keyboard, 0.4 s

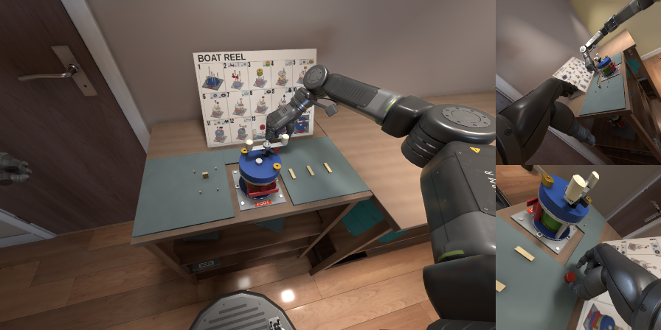R 115 415 460, 0 100 0, -95 0 -32, 21, tips 15 22 124, 16 71 125, 6 43 74, -10 40 66, -22 39 60. L -405 275 146, 40 87 31, -68 50 -53, 96, tips 15 12 123, 21 -106 124, 4 -106 125, -13 -107 122, -28 -104 102. Base. Head -13 40. Camera 461, 3 76 65, 100 -4 0

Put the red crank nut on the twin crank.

R> f20
